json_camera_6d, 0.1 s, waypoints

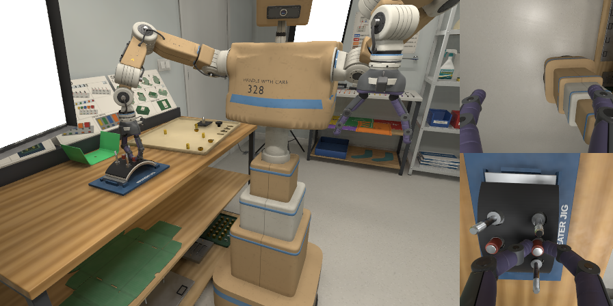R -371 16 1021, 2 93 38, 90 15 -42, 9, tips 0 -12 145, 0 14 146. L 333 -46 622, 2 92 38, -90 -15 41, 126, tips 0 75 146, 0 -74 147. Base. Camera 485, -2 -93 -38
{"right": {"position": [-0.371, 0.016, 1.021], "rotation": [0.442, -0.347, 0.827, 0.897, 0.154, -0.415], "gripper": 0.009, "thumb": [0.000, -0.012, 0.145], "index": [0.000, 0.014, 0.146]}, "left": {"position": [0.333, -0.046, 0.622], "rotation": [-0.432, 0.350, -0.831, -0.902, -0.151, 0.406], "gripper": 0.126, "thumb": [0.000, 0.075, 0.146], "index": [0.000, -0.074, 0.147]}, "base": [0.000, 0.000, 0.000]}

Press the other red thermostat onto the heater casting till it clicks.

{"right": {"position": [-0.370, 0.021, 1.023], "rotation": [0.434, -0.342, 0.833, 0.901, 0.157, -0.405], "gripper": 0.000, "thumb": [0.000, 0.015, 0.130], "index": [0.000, -0.023, 0.122]}, "left": {"position": [0.332, -0.046, 0.622], "rotation": [-0.432, 0.350, -0.831, -0.902, -0.151, 0.406], "gripper": 0.126, "thumb": [0.000, 0.075, 0.146], "index": [0.000, -0.074, 0.147]}, "base": [0.000, 0.000, 0.000]}
